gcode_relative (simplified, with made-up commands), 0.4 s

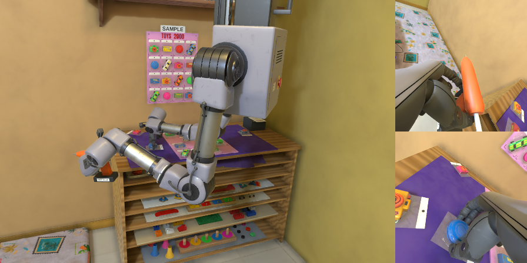R 566 -327 767, 0 0 -100, 59 -81 0, 44, tips 15 17 124, 23 76 125, 5 76 125, -12 41 58, -27 39 53. L 512 146 876, 16 -87 -47, -87 -34 34, 29, tips 15 -16 124, 23 -74 126, 5 -45 63, -12 -43 55, -28 -40 50. Base. Camera -205 933 1357, 35 -88 -32, -92 -39 4

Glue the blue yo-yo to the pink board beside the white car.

T1 G91 G1 X-6.0 Y-21.0 Z32.4 A0.0 B-0.1 C12.1 S29.6
T1 M100 (ring) -0.1 0.8 -1.1
T1 M100 (little) -0.2 0.6 -1.0
T2 G91 G1 X0.0 Y0.0 Z0.0 A0.0 B0.0 C0.0 S13.8
